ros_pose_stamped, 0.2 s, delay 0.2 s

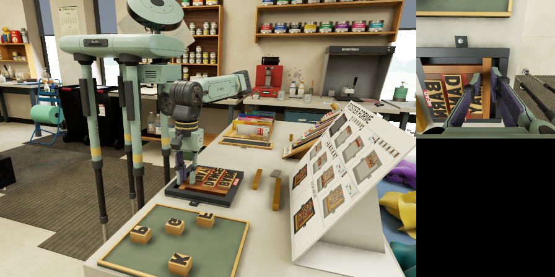R 484 -464 34, 0 0 -100, -100 0 0, 21. Base. Camera 750 -1104 365, -29 91 -29, 95 31 2
pose: {position: {x: 0.4841, y: -0.4644, z: 0.0340}, orientation: {x: 0.706, y: -0.709, z: 0.000, w: 0.001}}
gripper: {position: 0.0205}
base: {forward: 0.0000, left: 0.0000, turn_left: 0.000}

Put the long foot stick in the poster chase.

pose: {position: {x: 0.4883, y: -0.4636, z: 0.0556}, orientation: {x: 0.706, y: -0.709, z: 0.001, w: 0.001}}
gripper: {position: 0.0276}
base: {forward: 0.0000, left: -0.0002, turn_left: 0.000}
